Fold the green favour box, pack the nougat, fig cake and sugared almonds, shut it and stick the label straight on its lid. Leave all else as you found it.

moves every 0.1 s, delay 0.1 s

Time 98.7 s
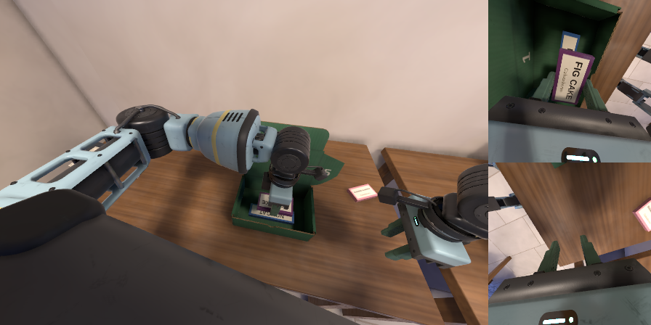C549 R584605277500600500534500594040e637548221 L523614309500600500480500402054e447559322 E520548

L501535507
L501533504
L500525501
L500518500
L500513500
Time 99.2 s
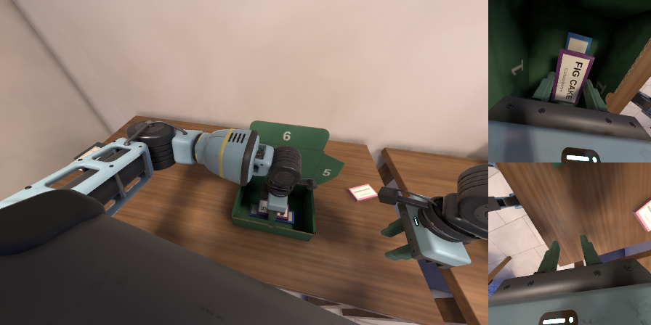C549 R584605277500600500534500594040e637548221 L523629311500600500481500402054e447567320 E520548

L500507500
hold
hold
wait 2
R500500500500500500536 L500500500500500500519
hold
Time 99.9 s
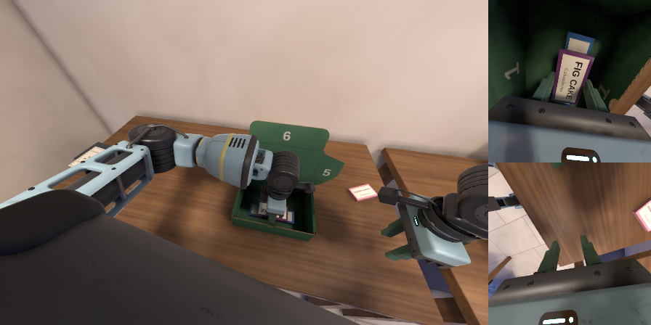C549 R584605277500600500534500594041e637548221 L523631311500600500481500402054e447568320 E520548

hold
hold
hold
hold
R503501505500498500500 L500494500
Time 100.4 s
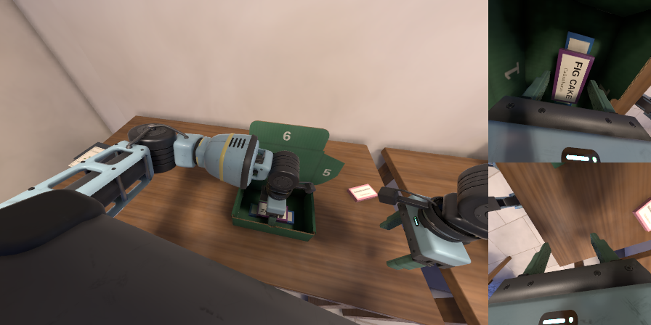C549 R584605277500600500534500594076e637548221 L523631311500600500481500402073e447568320 E520548

R507502514500496500500 L500483500e500488503
R512503525500493500500 L500469500e499481504
R517505535500489500500 L500458499e499477505
R521506542500486500500 L491458498500501500500
R522506544501486500500 L476468499500502500500
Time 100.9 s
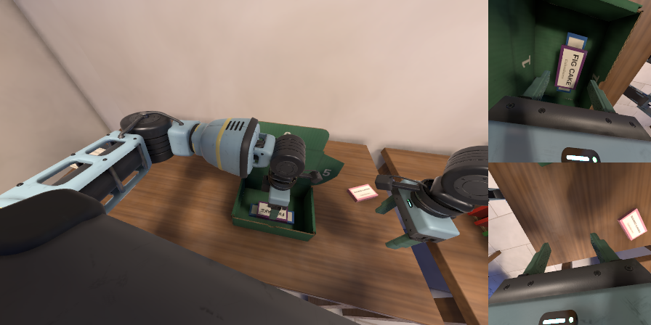C549 R591607292499600499518501598076e634549228 L522614310500600500481500402073e446559322 E520548

R522505544501486500500 L462479503500503500500
R522506544501486499500e488500526 L453489506500503501500
R522506544501486499500 L449494509500504501500
R522505544501486499500 L449496509499504500500
R522506543501486500500 L449497509499504500500e447494489
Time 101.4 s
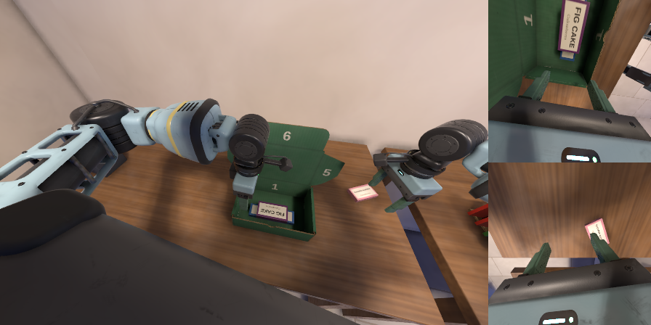C549 R603610316500600499491501600076e627551243 L497607313500600500474500403073e420555321 E520548

R521506543501487500500 L449497509500504500500e448492485
R518505536501489500500 L450496509500504501500
R512504525501492499500 L451496508499504501500
R508502514501495499500 L458497506499503500500
R503501506 L470498505500502500500
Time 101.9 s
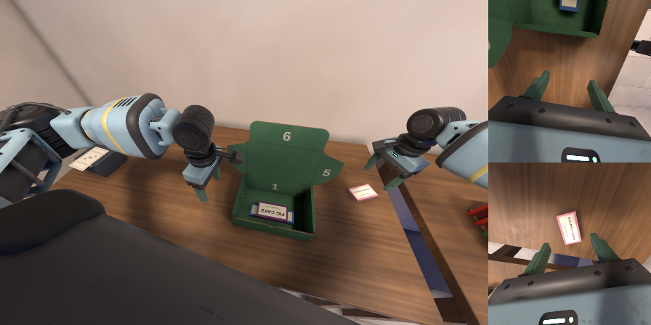C549 R611613332500600500473500596076e617552255 L471606318500600500468500405073e394552311 E520548

R501500501500500500500 L483499503
L494499501
hold
hold
R500500500
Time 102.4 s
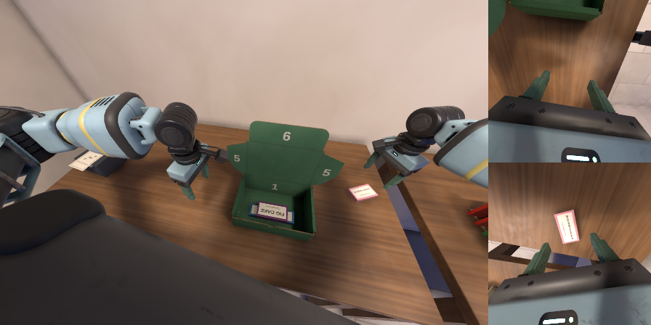C549 R611613333500600500473500596076e617552256 L466605318500600500467500406073e390552309 E520548

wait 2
R500510499500500500490
R501521497
R502531496
R502536497
R500536498e496514501
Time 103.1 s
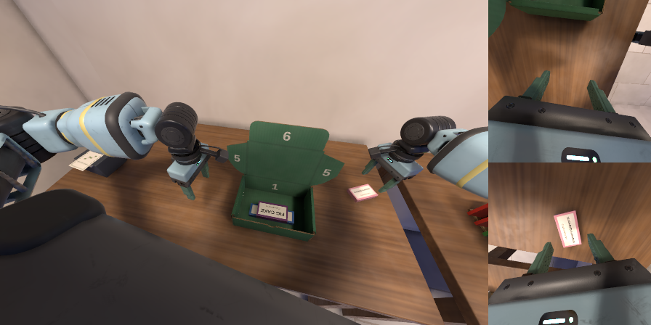C549 R612623332500600500473500596066e616558255 L466605319500600500467500406073e390552309 E520548

R500531500
R500523500
R499517500
R500508500
R500502500
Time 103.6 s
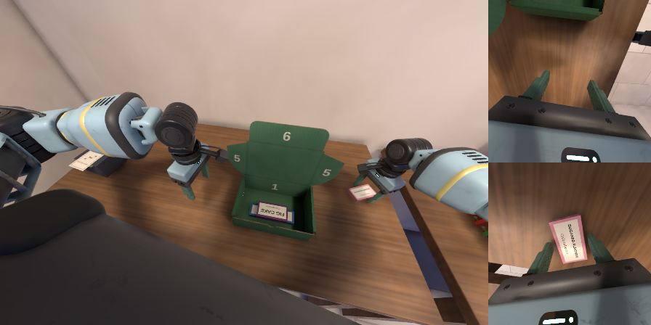C549 R612636331500600500473500596066e614564256 L466605319500600500467500406073e390552309 E520548

hold
R500500500
R500500500500500500496
hold
R500500500500500500496
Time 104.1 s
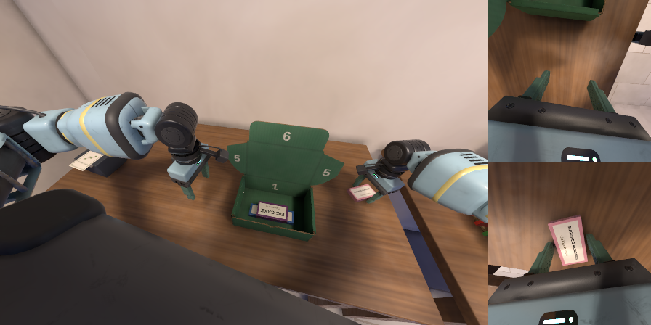C549 R612636331500600500473500596062e614564256 L466605319500600500467500406073e390552309 E520548

hold
R501500500500500500496
hold
R500500500500500500496
hold
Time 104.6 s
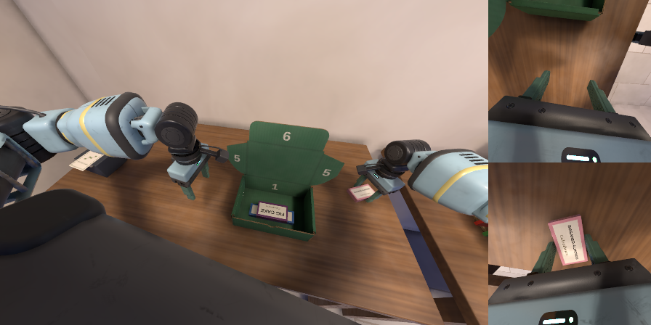C549 R612636331500600500473500596052e614564256 L466605319500600500467500406073e390552309 E520548

R500500500500500500496
hold
R500498500500500500496
R500487500
R500474500500501500500
R500460500500503500500
R498452498500505500500
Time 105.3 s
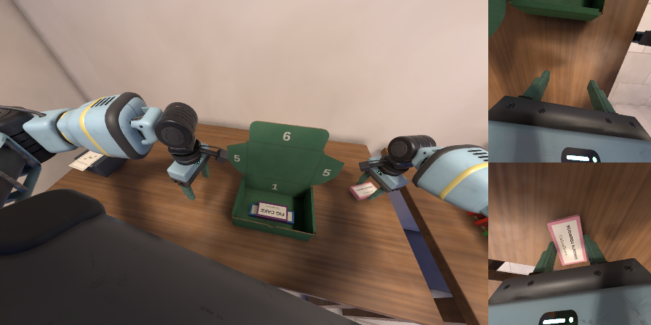C549 R612629331500600500474500597051e616559255 L466605319500600500467500406073e390552309 E520548

R492451490500506500500e514474489
R483460479499507500500
R475476468499507500500
R469491461499506500500
R466499458500505501500
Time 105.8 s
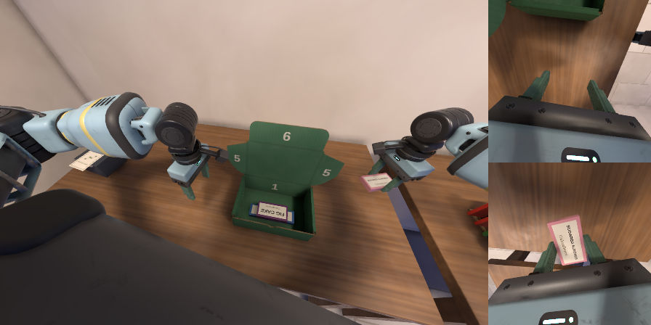C549 R604609321501600500486500599051e626551245 L466605319500600500467500406073e390552309 E520548

R465501457500505501500e514499477
R463502459499506501500e510498483
R460502463499506501500
R455503471499506500500
R451502481499506500500
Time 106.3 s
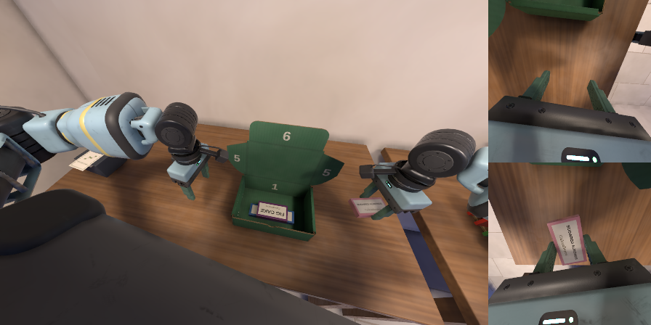C549 R584610299500600501497499600051e630551238 L466605318500600500467500406073e390552309 E520548

R447502493499506501500
R445501502499506501500e477502535
R445501509499506501500e471501539
R447501512500505501500
R447501512500505501500
